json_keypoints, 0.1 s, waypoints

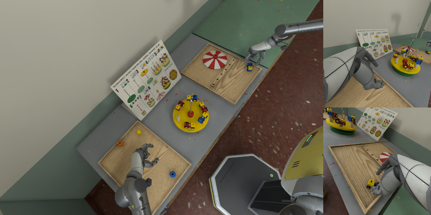R 487 -526 64, -10 24 -97, 86 50 4, 27, tips 14 21 134, 16 81 136, 7 47 80, -11 44 71. L 568 312 173, -15 -64 -75, -89 41 -18, 31, tips 13 -18 134, 17 -84 135, 7 -47 80, -11 -44 71. Base. Camera 340 355 1013, 38 -27 -89, -75 -65 -13
{"right": {"points": [498.9, -555.0, 180.2, 466.9, -538.0, 63.4, 507.3, -514.4, 65.2], "thumb": [13.7, 20.9, 134.1], "index": [16.0, 80.9, 135.5], "middle": [7.0, 46.8, 79.9], "ring": [-10.6, 43.7, 71.2]}, "left": {"points": [585.5, 388.8, 264.1, 544.8, 322.7, 169.0, 590.7, 301.5, 178.0], "thumb": [13.2, -17.8, 134.1], "index": [16.7, -83.8, 135.2], "middle": [7.0, -47.0, 79.8], "ring": [-10.7, -43.5, 71.4]}, "base": [0.0, 0.0, 0.000]}

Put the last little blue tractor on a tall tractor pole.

{"right": {"points": [499.4, -553.9, 156.0, 470.1, -535.7, 39.4, 503.9, -515.5, 40.7], "thumb": [14.7, 25.8, 134.1], "index": [15.9, 74.9, 135.5], "middle": [7.0, 46.9, 79.6], "ring": [-10.6, 43.1, 70.4]}, "left": {"points": [585.4, 389.6, 263.8, 544.6, 323.5, 168.8, 590.7, 302.2, 177.8], "thumb": [13.3, -16.9, 134.1], "index": [16.7, -83.9, 135.9], "middle": [7.0, -47.0, 79.9], "ring": [-10.7, -43.5, 71.5]}}
